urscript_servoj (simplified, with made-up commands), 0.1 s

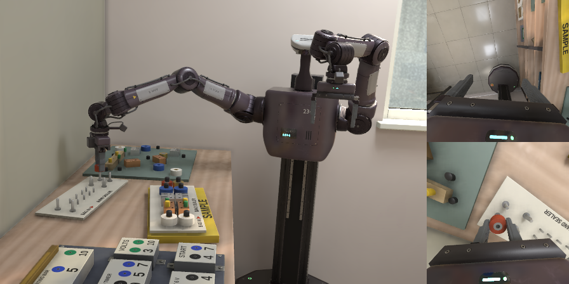R joints -51 135 -12 48 -38 64 -34, 474 -682 65, 0 1 -100, 71 71 1, 36. L joints 157 5 -143 76 -84 72 130, 493 136 319, 0 0 -100, 0 -100 0, 110. Torso joints 612. Base. Camera 1984 175 560, -94 -26 -22, -28 96 5
right: servoj([-0.8896, 2.3549, -0.2085, 0.8411, -0.6685, 1.1214, -0.6020])
right: rq_move(172)
left: servoj([2.7364, 0.0915, -2.4901, 1.3238, -1.4641, 1.2569, 2.2706])
left: rq_move(0)
set_torso([0.612])
set_base([0.000, 0.000, 0.0000])

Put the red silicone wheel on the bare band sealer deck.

right: servoj([-0.8960, 2.3494, -0.2006, 0.8438, -0.6638, 1.1115, -0.5974])
right: rq_move(181)
